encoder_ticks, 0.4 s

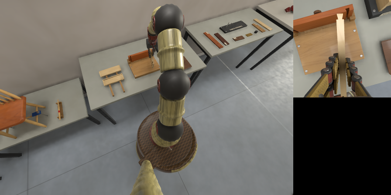R joints 35 31 23 77 0 37 -5, 620 -408 216, 16 -11 -98, -49 -87 2, 13. Torso joints 316. Base. Camera 26 147 987, 33 -28 -90, -64 -77 0
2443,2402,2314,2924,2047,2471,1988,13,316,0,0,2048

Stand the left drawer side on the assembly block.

2488,2560,2225,2742,2036,2693,1822,0,316,0,0,2048
